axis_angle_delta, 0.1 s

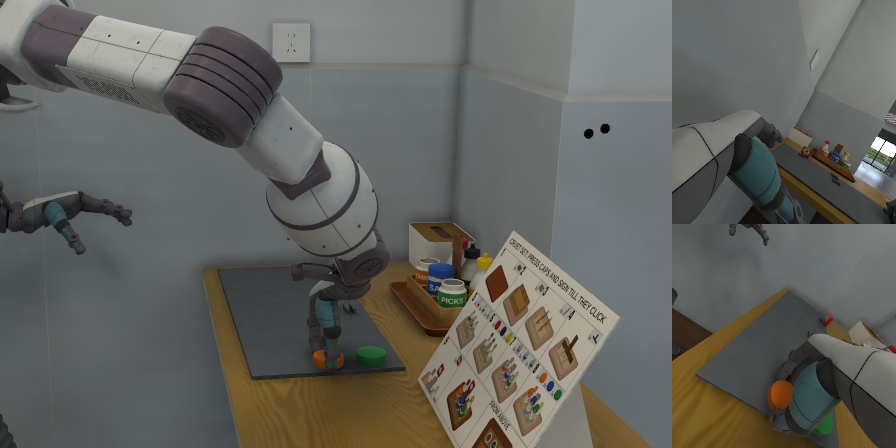R 447 -494 30, -1 1 -100, 53 85 0, 47, tips 22 23 153, 33 89 155, 9 91 154. L 372 115 135, 35 -85 -38, -92 -25 -29, 119, tips 21 14 152, 30 -130 154, 6 -130 154. Base. Camera -662 -1641 672, 68 69 -25, 72 -69 2

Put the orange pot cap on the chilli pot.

right position: 0.1 0.0 0.0; gripper: 3.1; thumb: 0.1 1.5 -0.2; index: 0.0 -0.6 -0.1; middle: 0.0 -0.8 -0.2
left position: 0.0 0.0 0.0; index: 0.0 0.0 0.0; middle: 0.0 0.0 0.0
base: 0.0 0.0 0.0
